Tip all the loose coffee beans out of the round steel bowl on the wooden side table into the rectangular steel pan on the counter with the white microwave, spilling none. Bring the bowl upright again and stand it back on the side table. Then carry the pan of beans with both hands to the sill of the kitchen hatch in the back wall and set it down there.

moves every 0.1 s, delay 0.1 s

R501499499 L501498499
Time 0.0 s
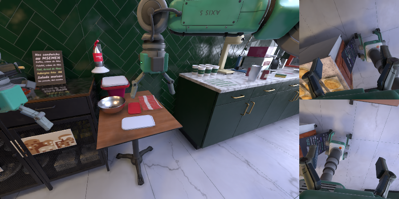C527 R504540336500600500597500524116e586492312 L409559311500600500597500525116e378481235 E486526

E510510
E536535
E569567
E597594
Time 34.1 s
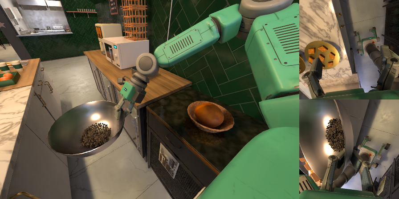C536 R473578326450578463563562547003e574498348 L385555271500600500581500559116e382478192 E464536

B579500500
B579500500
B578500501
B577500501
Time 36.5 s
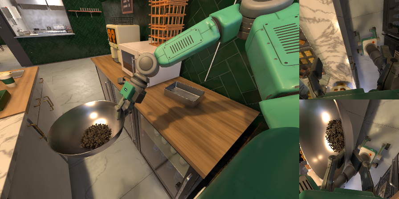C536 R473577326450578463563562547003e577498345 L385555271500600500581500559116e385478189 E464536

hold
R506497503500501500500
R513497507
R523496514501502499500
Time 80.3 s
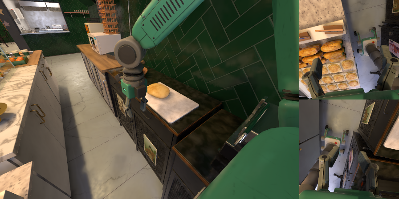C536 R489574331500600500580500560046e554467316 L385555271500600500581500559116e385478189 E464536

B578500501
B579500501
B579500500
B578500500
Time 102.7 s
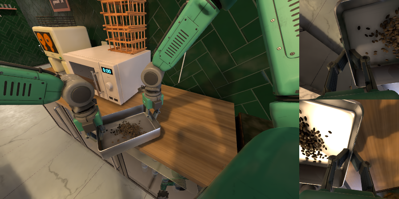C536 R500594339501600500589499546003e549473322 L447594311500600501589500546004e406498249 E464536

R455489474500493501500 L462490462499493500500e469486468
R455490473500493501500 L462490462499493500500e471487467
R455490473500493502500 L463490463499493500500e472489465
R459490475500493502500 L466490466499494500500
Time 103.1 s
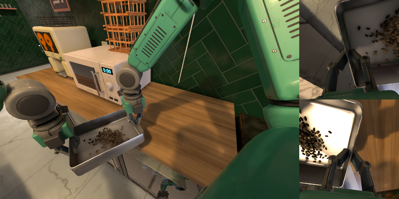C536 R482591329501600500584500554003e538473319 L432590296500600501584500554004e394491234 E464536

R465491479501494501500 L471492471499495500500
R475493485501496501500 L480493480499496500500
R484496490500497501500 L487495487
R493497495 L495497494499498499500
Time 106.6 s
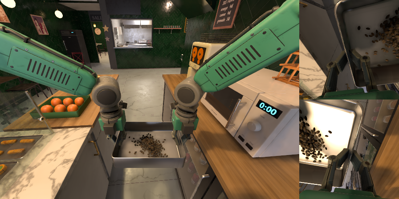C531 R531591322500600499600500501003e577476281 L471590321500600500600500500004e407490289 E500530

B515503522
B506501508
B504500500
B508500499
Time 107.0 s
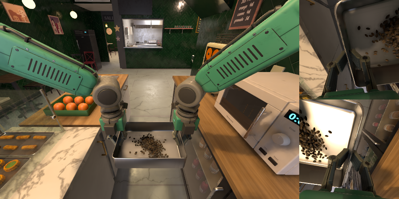C530 R532590322500600499600500501003e578476282 L472590321500600501600500500004e408490291 E500530

B513500499
B519500500
B524501500
R499498500 B530501500
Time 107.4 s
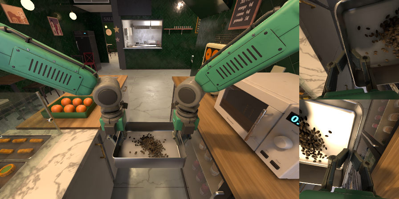C530 R531591322500600499600500501003e577477281 L471590322500600501600500500004e407490290 E500530

B534500500
B538499500
B543500500
B547500500
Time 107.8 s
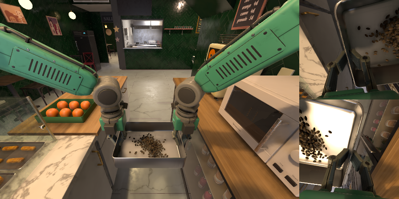C530 R531590322500600499600500501003e577477283 L471590322500600501600500500004e407490291 E500530

B551500500
B554500500
B559500500
B562500500
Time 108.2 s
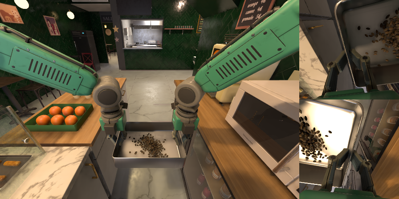C530 R531591322500600499600500501003e577477283 L471590322500600501600500500004e407490291 E500530

B565500500
B567500500
B570500500
B573500500
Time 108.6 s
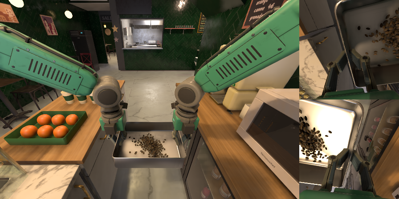C530 R531591322500600499600500501003e577477283 L471590322500600501600500500004e407490291 E500530

B574500500
B576500500
B578501500
B579501500
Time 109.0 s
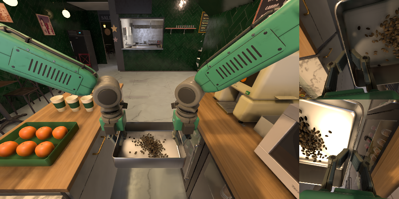C530 R531591322500600499600500501003e577477283 L471590322500600501600500500004e407490291 E500530

B579500500
B579500500
B580500500
B580500500
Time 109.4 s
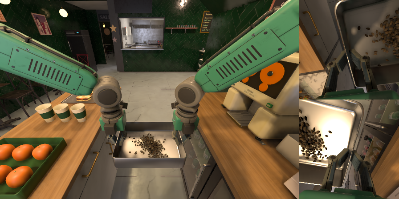C530 R531591322500600499600500501003e577477282 L471590322500600501600500500004e407490291 E500530

B579500500
B578500500
B577500500
B576500500
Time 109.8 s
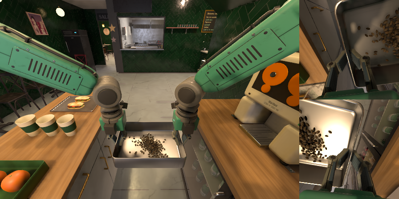C530 R531591322500600499600500501003e577477282 L471590322500600501600500500004e407490290 E500530

B574501500
B572500500
B570500500
B567500500
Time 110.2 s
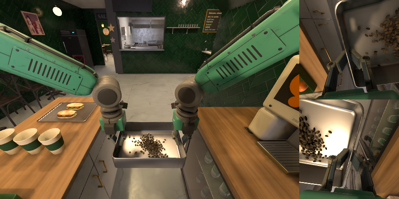C530 R531591322500600499600500501003e577476282 L471590322500600501600500500004e407490290 E500530

B563501500
B560500500
B557500500
B554500500
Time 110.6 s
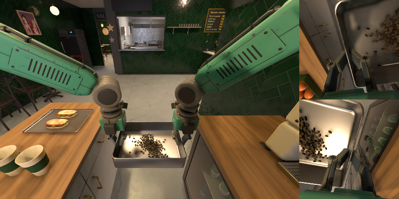C530 R531591322500600499600500501003e577476279 L471590322500600501600500500004e407490287 E500530

B550500500
B546500500
B541500500
B537500500
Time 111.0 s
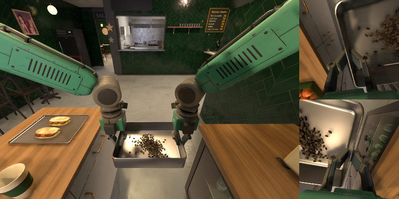C530 R531591322500600499600500501003e577476282 L471590321500600501600500500004e407490290 E500530

B532500500
B528500500
B523500500
B518500500
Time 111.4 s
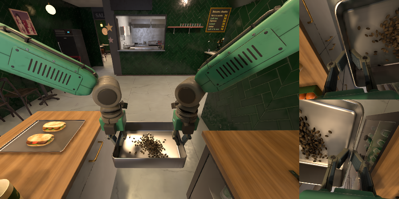C530 R531591322500600499600500501003e577476281 L471590322500600501600500500004e407490289 E500530

B513500500
B508500500
hold
B503500500
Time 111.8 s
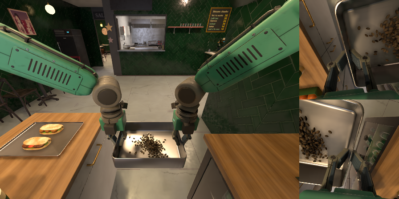C530 R531591322500600499600500501003e577476282 L471590321500600501600500500004e407490290 E500530

B507500500
B512500500
B517500500
B522500500
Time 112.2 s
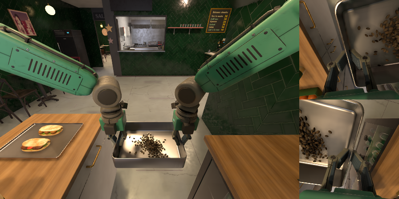C530 R531590322500600499600500501003e577477283 L471590322500600501600500500004e407490291 E500530

B527500500
B532500500
B537501500
B541501500
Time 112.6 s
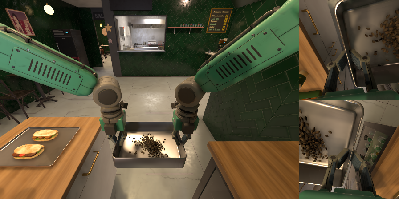C530 R531590322500600499600500501003e577477283 L471590322500600501600500500004e407490291 E500530

B545500500
B549500501
B553500501
B557500500
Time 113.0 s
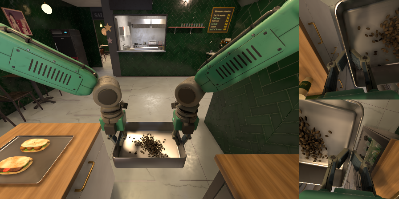C530 R531591322500600499600500501003e577477283 L471590322500600501600500500004e407490291 E500530

B561500500
B564500500
B567500500
B569500500
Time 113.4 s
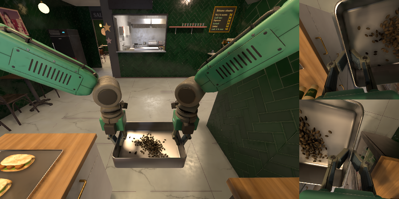C530 R531591322500600499600500501003e577477282 L471590322500600501600500500004e407490291 E500530

B571500500
B573500500
B575500500
B577500500
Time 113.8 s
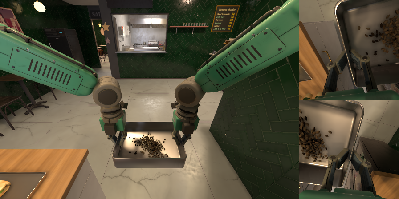C530 R531591322500600499600500501003e577477282 L471590322500600501600500500004e407490291 E500530

B579500500
B580501500
B580501500
B580500500
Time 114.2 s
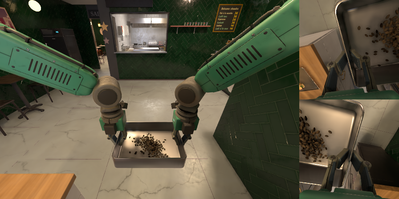C530 R531591322500600499600500501003e577477282 L471590322500600501600500500004e407490290 E500530

B580500500
B580500500
B579500500
B578500501
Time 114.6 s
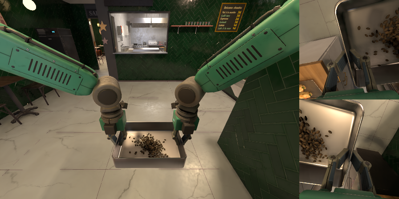C530 R531591322500600499600500501003e577477282 L471590322500600501600500500004e407490290 E500530

B576500501
B575500500
B573500500
B571501500
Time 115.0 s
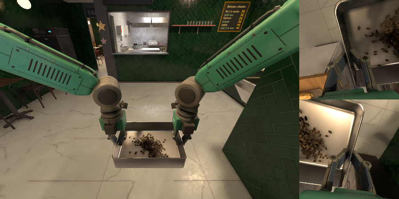C530 R531591322500600499600500501003e577476282 L471590322500600501600500500004e407490290 E500530

B568500500
B565500500
B562500500
B559501500
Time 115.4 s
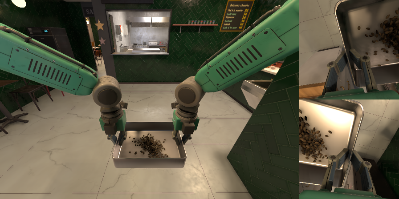C530 R531591322500600499600500501003e577476279 L471590322500600501600500500004e407490287 E500530

B556500500
B552500500
B548500500
B543500500
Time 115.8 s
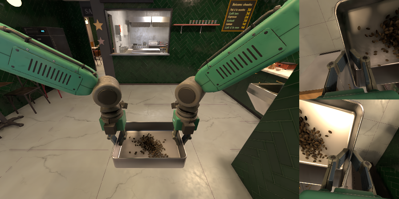C530 R531591322500600499600500501003e577476282 L471590321500600501600500500004e407490290 E500530

B539500500
B534500500
B530500500
B525500500
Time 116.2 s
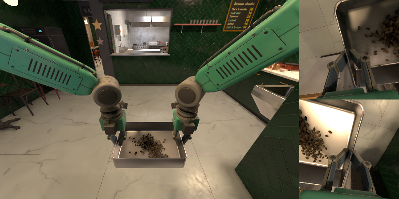C530 R531591322500600499600500501003e577476282 L471590321500600501600500500004e407490290 E500530

B521500500
B516500500
B511500500
hold
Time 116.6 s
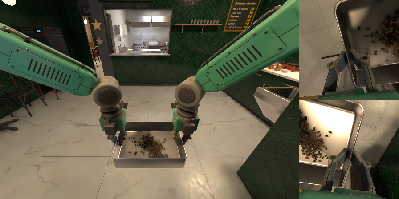C530 R531591322500600499600500501003e577476282 L471590321500600501600500500004e407490290 E500530

B502500500
B504500500
B508500500
B513501500
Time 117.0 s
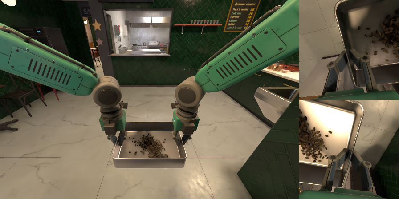C530 R531590322500600500600500501003e577476283 L471590322500600501600500500004e407490291 E500530

B517501500
B522501500
B526501500
B530501500
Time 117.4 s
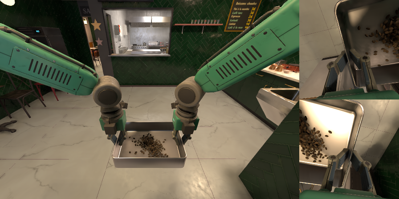C530 R531591322500600499600500501003e577477283 L471590322500600501600500500004e407490291 E500530

B534501500
B538501500
B542501500
B546501500
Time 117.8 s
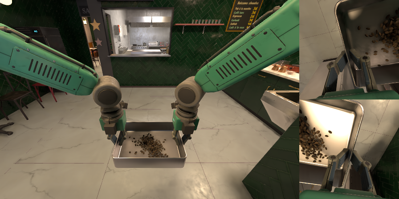C530 R531591322500600499600500501003e577477281 L471590322500600501600500500004e407490289 E500530

B550502500
B553502500
B556502499
B559502499
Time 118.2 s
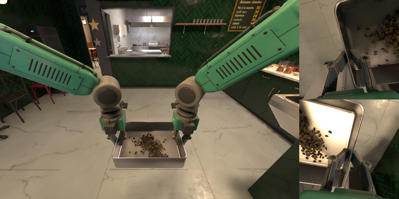C530 R531591322500600499600500501003e577477282 L471590322500600501600500500004e407490291 E500530

B562502500
B564502500
B567502500
B570502499
